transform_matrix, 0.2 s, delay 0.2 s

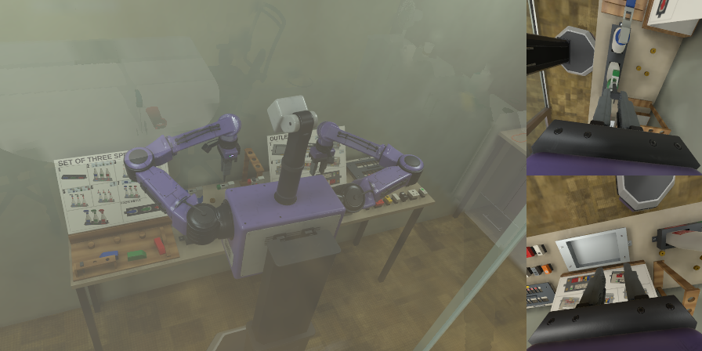R 405 -337 274, 1 0 -100, -4 100 0, 34. L 412 72 346, 0 0 -100, 100 4 0, 16. Base. Camera -717 455 1361, 68 -33 -65, -34 -93 12
right matrix: -0.999 -0.038 0.006 0.405 -0.038 0.999 0.001 -0.337 -0.006 0.001 -1.000 0.274; gripper: 0.034
left matrix: -0.036 0.999 0.001 0.412 0.999 0.036 0.003 0.072 0.003 0.001 -1.000 0.346; gripper: 0.016
base: 0.000 0.000 0.000

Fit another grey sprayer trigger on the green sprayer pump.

right matrix: -0.999 -0.038 0.006 0.405 -0.038 0.999 0.001 -0.336 -0.006 0.001 -1.000 0.274
left matrix: -0.035 0.999 0.001 0.412 0.999 0.035 0.002 0.073 0.002 0.001 -1.000 0.328; gripper: 0.000
